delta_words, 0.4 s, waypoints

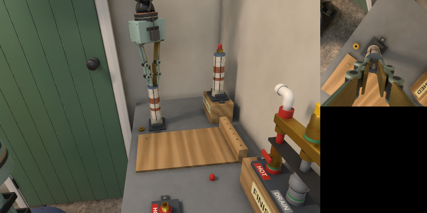R -58 301 829, -1 100 0, 84 0 54, 18. Base. Camera 534, -4 46 89, 100 9 0

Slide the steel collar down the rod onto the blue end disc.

R right 0 open 14 B500500500
